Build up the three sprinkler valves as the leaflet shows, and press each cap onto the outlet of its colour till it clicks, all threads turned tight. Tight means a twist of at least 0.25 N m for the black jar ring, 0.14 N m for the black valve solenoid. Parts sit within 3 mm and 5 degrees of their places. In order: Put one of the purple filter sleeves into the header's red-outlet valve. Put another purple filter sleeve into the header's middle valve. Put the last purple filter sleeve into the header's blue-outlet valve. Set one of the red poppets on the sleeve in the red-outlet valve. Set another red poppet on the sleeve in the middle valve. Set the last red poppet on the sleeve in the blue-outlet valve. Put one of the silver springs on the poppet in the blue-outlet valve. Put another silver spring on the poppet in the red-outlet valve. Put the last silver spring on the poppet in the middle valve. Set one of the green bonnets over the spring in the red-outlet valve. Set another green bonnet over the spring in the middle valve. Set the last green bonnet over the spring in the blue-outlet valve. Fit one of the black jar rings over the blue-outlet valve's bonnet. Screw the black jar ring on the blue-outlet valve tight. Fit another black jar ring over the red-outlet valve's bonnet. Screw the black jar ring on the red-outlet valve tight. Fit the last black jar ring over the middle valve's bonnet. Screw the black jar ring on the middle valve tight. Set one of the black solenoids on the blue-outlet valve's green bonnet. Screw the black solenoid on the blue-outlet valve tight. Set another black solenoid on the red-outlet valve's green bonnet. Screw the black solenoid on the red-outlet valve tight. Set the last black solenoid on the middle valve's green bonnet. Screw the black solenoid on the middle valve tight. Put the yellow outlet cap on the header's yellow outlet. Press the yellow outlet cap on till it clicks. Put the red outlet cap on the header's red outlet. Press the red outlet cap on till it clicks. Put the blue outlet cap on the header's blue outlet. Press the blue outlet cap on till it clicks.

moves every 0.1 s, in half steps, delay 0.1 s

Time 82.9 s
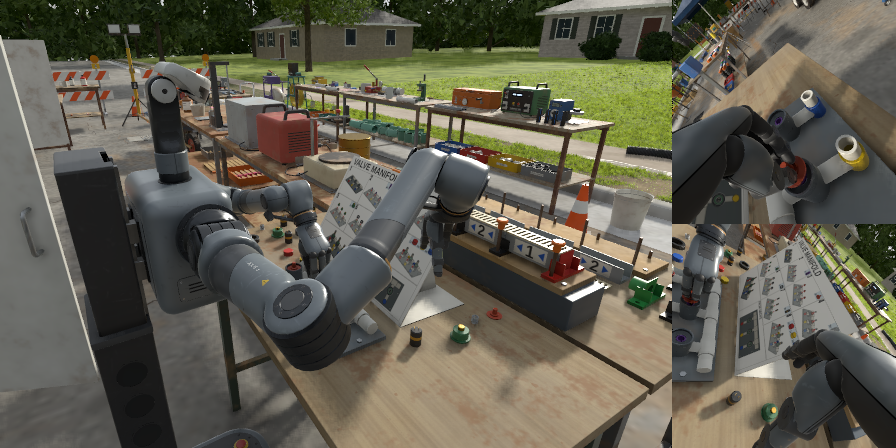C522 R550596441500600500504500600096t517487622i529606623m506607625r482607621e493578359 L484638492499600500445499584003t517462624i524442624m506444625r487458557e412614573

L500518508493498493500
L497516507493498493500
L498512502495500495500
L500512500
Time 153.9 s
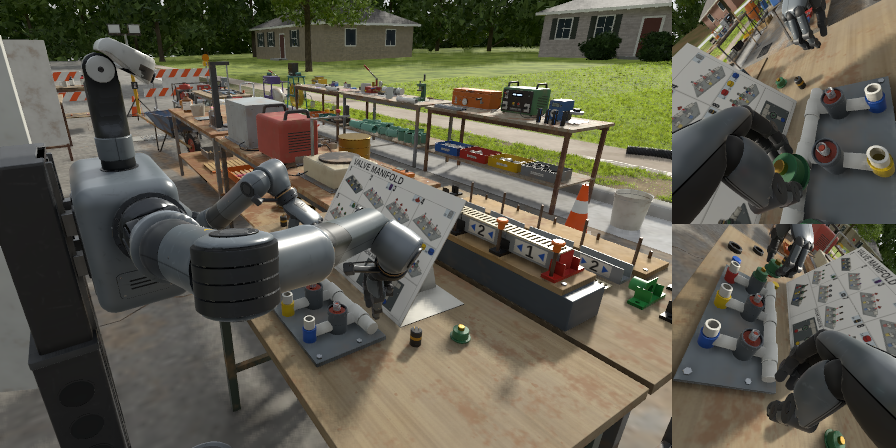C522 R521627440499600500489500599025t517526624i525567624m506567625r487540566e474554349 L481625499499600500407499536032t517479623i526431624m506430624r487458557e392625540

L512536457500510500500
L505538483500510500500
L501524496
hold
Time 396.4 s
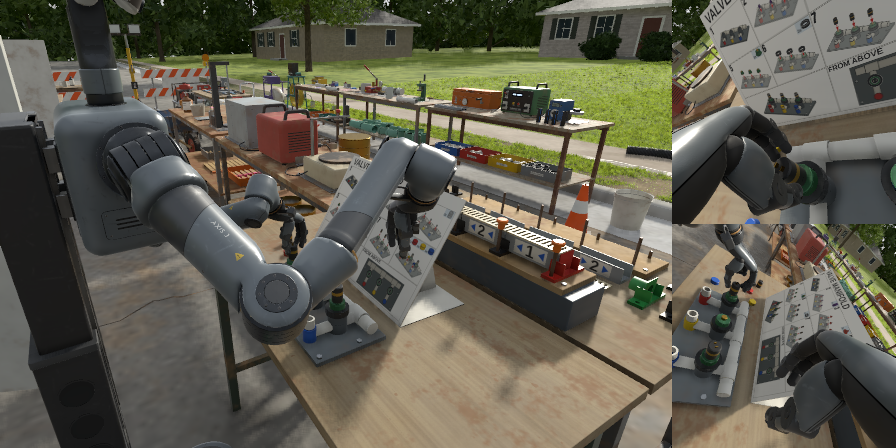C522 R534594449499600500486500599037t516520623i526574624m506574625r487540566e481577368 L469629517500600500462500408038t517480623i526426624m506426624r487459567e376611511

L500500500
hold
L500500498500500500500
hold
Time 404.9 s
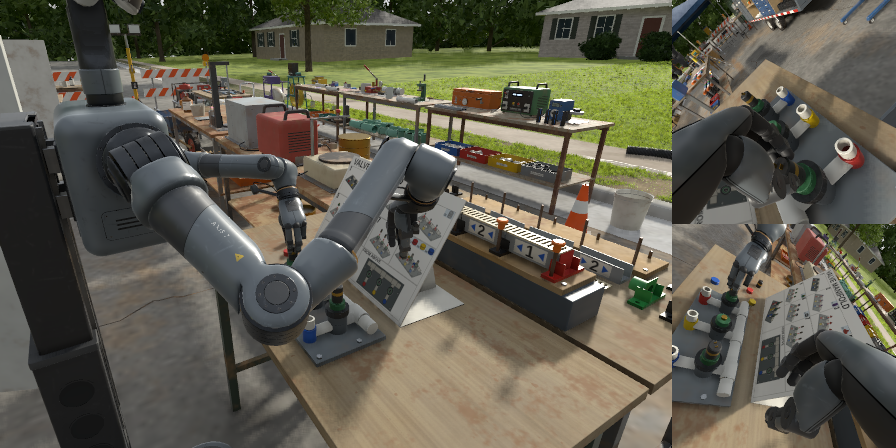C522 R534594449500600500486500599037t516520623i526574624m506574625r487540566e481577368 L466630519501600500481500598018t517469623i525437625m506433625r487458557e378577560

L506496509502604502500
L505494507502586500500
L505494507502562500500
L505494505502532500500
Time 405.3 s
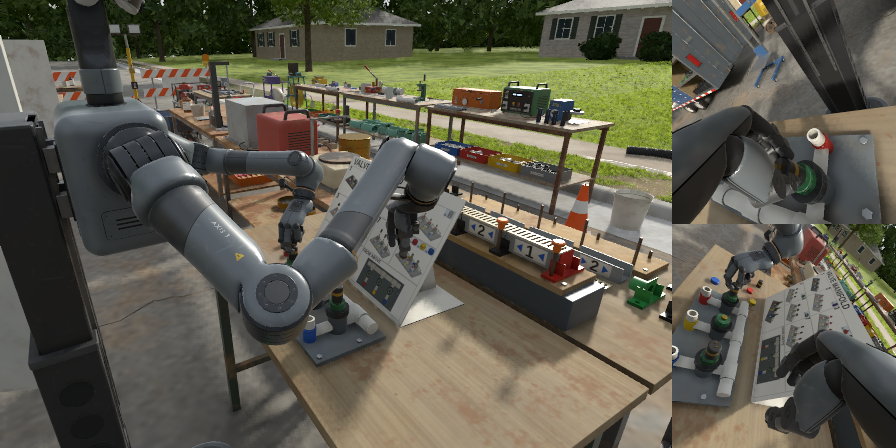C522 R534594449500600500486500599037t516520623i526574624m506574625r487540566e481577368 L467630520501600499540500592018t517469623i525437625m506433625r486458556e393574558

hold
hold
L503494506502500500500
Lt502478492i499513496m500513495
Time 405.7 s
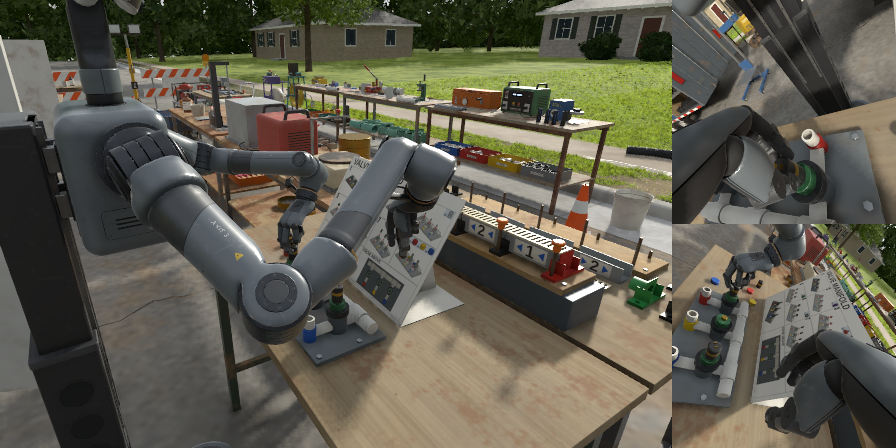C522 R534594449500600500486500599037t516520623i526574624m506574625r487540566e481577368 L467630520500600499548500588018t517469623i525437625m506433625r486458556e397574557

Lt501492498i500505499m500505499
Lt500501500i500499500m500499500
L503496506502498500500t500501500i500499500
L503496504t500502500i500499500m500499500
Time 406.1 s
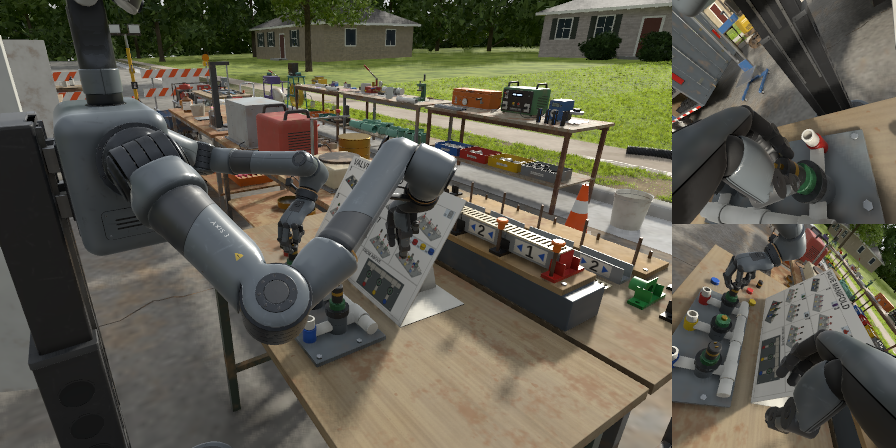C522 R534594449500600500486500599037t516520623i526574624m506574625r487540566e481577368 L467630520501600500547500588022t517471623i525434625m506430625r486458556e397574557

Lt500503500i500499499m500499499
L502498502500494500500t500507500i501495499m500496499r500501502
L500498502500476500500t500509500i501492499m500493499r500501505
L498498500500456500500i501492499m500493499r500501505
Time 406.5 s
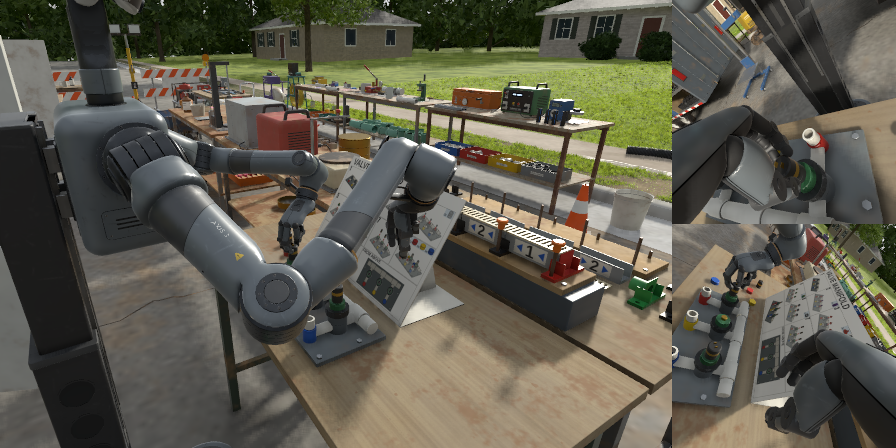C522 R534594449499600500486500599037t516520623i526574624m506574625r487540566e481577368 L468629520501600500540500592033t517477623i526429624m506426625r487458558e395574558

L495500497500428500500i500496500m500497500r500501505
L495502497500404500500i500500501m500502500r500501505
L495502497498394500500m500504500r500501505
L497500494498392498500i500501500m500503500
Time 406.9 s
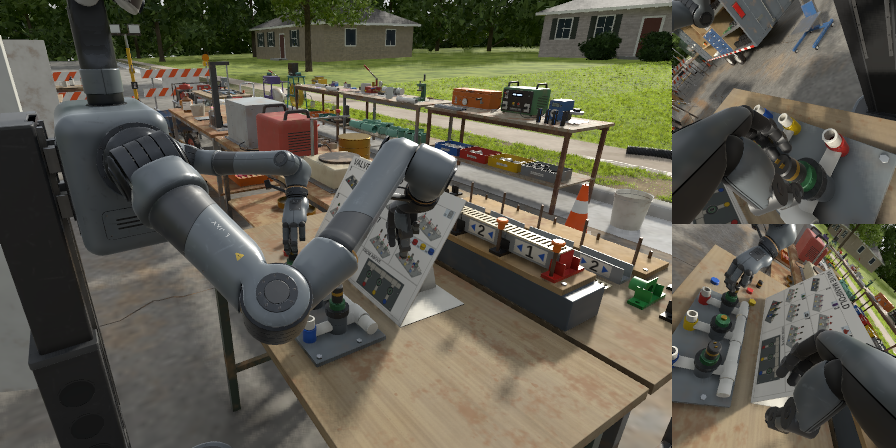C522 R534594449499600500486500599037t516520623i526574624m506574625r487540566e481577368 L467630520500600501475499597039t517480623i526425625m506425624r487460565e378577560

L497500494500392498500
L499500494500392498500
L502500491500394498500
L503500493500394498500e457574437
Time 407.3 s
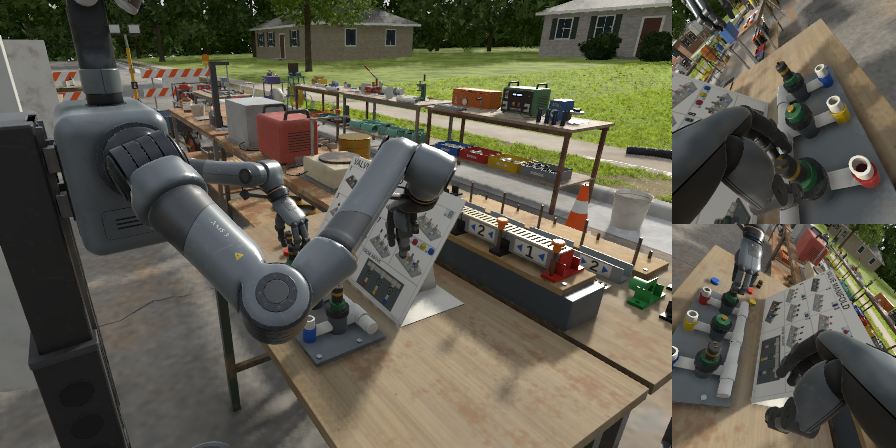C522 R534594449499600500486500599037t516520623i526574624m506574625r487540566e481577368 L467630519499600501412499548038t517481623i526426625m506426624r487460566e361582556

L503500495500392498500
L504502497500390500500
L506502497502390500500
L506502497502390500500
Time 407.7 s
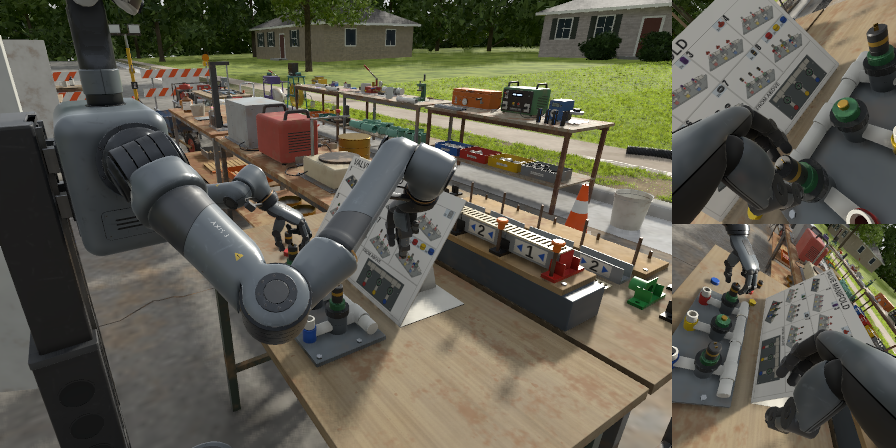C522 R533594449500600500486500599037t516520623i526574624m506574625r487540566e481577368 L467630518499600500405499469038t517481623i526426625m506426624r487460566e361601537

L506502499502392500500
L506502499502396502500e575538412
L504500497500414502500
L502500498502438502500
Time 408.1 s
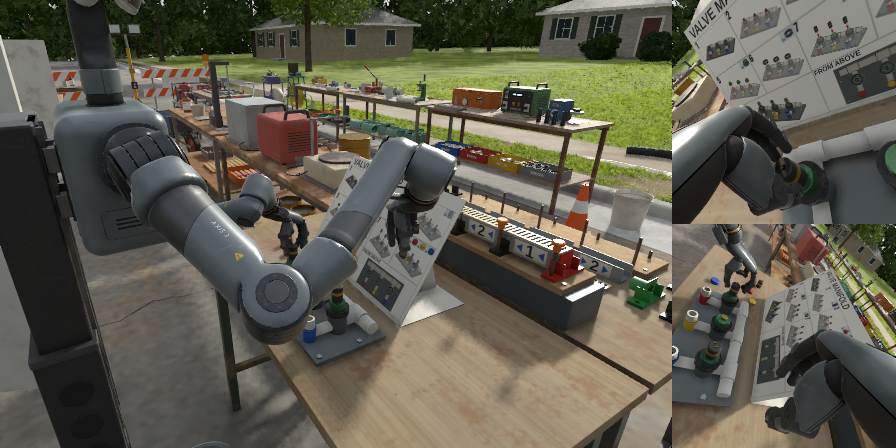C522 R534594449500600500486500599037t516520623i526574624m506574625r487540566e481577368 L469630518500600499452499412038t517481623i526426625m506426624r487460566e374610519

L500500500502468502500
hold
hold
L500500500500500500500
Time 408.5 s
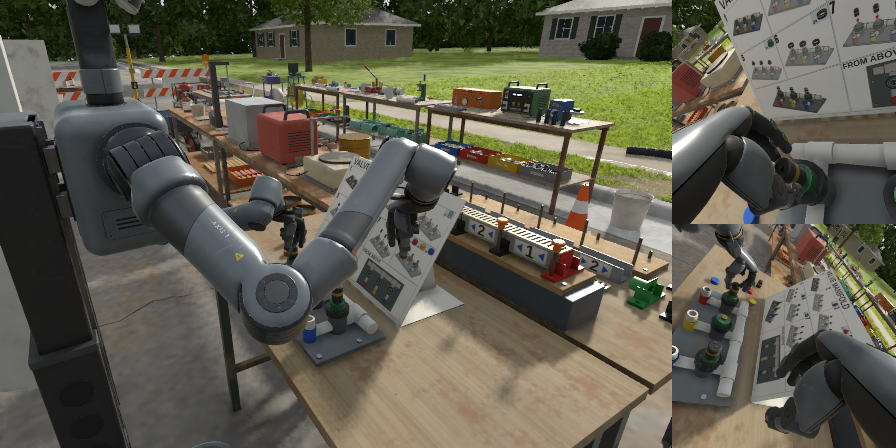C522 R534594449500600500486500599037t516520623i526574624m506574625r487540566e481577368 L469630518499600500465500406038t517481623i526426625m506426624r487460566e378610515

L500500498t500498500i500502500m500502500
L500500498500498500500t500496500i500505500m500505500
L498500498
Lt500497500i500505500m500505500
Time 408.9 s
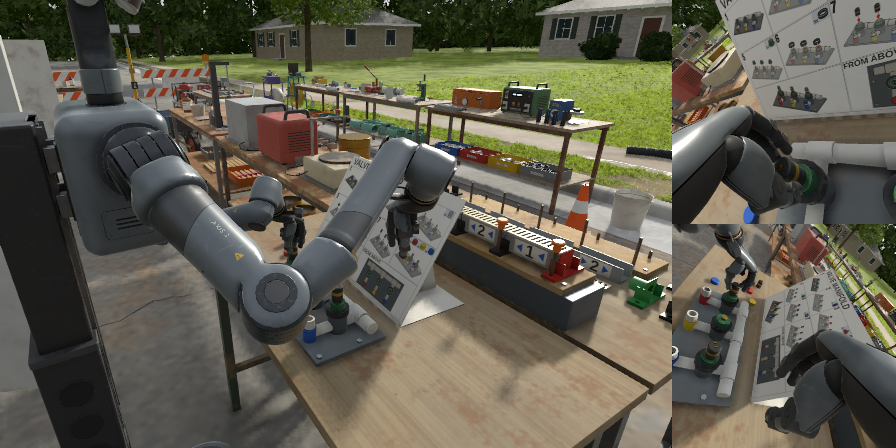C522 R534594449499600500486500599037t516520623i526574624m506574625r487540566e481577368 L469630517499600500466500406032t517478623i526430625m506430624r487460566e378610515

L498500498t500497500i500505500m500505500
Lt500497500i500505500m500505500
L500500500500502500500t500497500i500505500m500499500
Lt500497500i500501500m500499500
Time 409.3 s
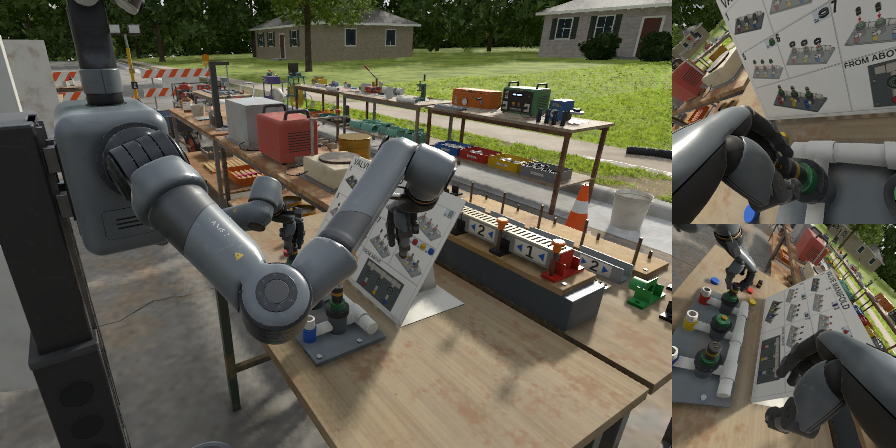C522 R534594450499600500486500599037t516520623i526574624m506574625r487540566e481577368 L468630518499600501466500406025t517475623i525434625m506433625r487460566e377610515

L500500498500506500500t500497501i500499500
L500500498500524500500t500496500
L498500500500546500500t500496500e467492543
L496500503500574500500t500499500i500501500m500501500
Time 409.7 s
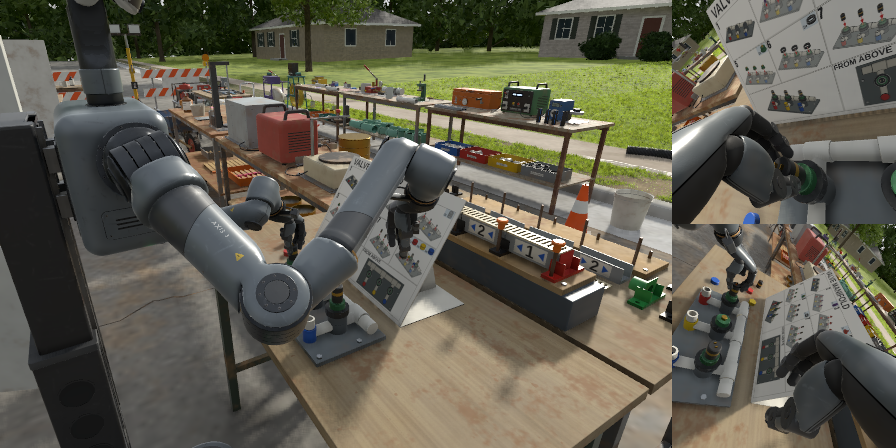C522 R534594449499600500486500599037t516520623i526574624m506574625r487540566e481577368 L469630517499600501449500414023t518472624i525433625m506431625r487460566e374610520

L496498501500598500500t500488497i499507498m500507498r500500499
L494498501500606500500t501476492i499512496m500512495r500500497e432450592
L493498503500608500500t503468487i499516495m500516494
L495496505500610500500t502470487m500515493r500500497
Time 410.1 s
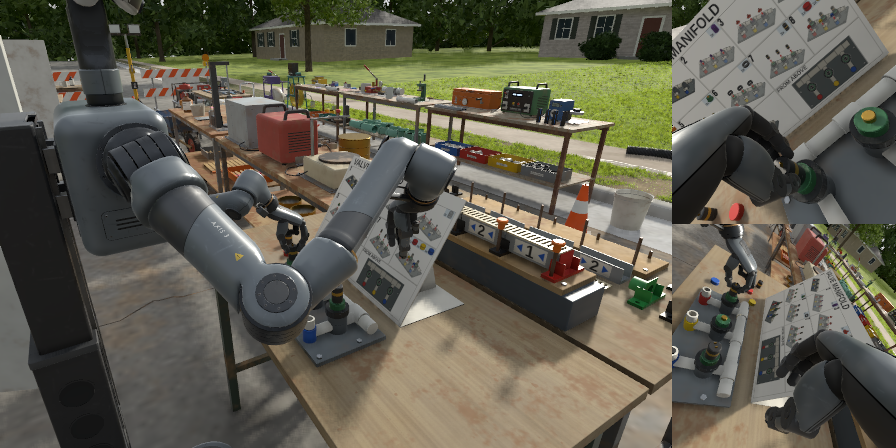C522 R534594449499600500486500599037t516520623i526574624m506574625r487540566e481577368 L467630517499600501403499475018t518469623i525436624m506433624r487460564e360600539

L495496505498608498500i499516495m500516494r500500497
L495496507498608498500r500500497
L497496507500608500500r500500497
L498498509500608500500
